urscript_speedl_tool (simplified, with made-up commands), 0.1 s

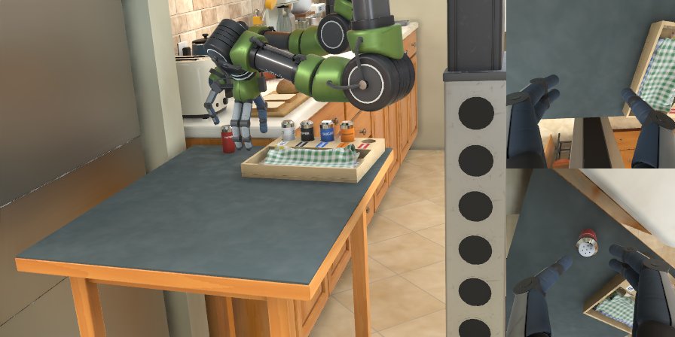R -111 420 1910, 1 100 0, 94 0 33, 54, tips 0 -36 145, 12 35 147, -12 35 146. L -31 363 1451, 3 100 8, 41 -8 91, 92, tips 0 55 146, 12 -53 147, -12 -54 147. Base. Camera 525, -3 29 96, 100 9 0

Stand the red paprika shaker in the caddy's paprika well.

right: speedl(in_tool([0.002, -0.006, 0.084, 0.00, 0.00, 0.00]), a=5)
right: rq_move(145)
right: set_thumb([0.000, 0.000, 0.000])
right: set_index([0.000, 0.000, 0.000])
right: set_middle([0.000, 0.000, 0.000])
left: speedl(in_tool([0.000, 0.000, 0.000, 0.00, 0.00, 0.00]), a=5)
left: rq_move(69)
left: set_thumb([0.000, 0.000, 0.000])
left: set_index([0.000, 0.000, 0.000])
left: set_middle([0.000, 0.000, 0.000])
set_base([0.000, 0.000, 0.00])
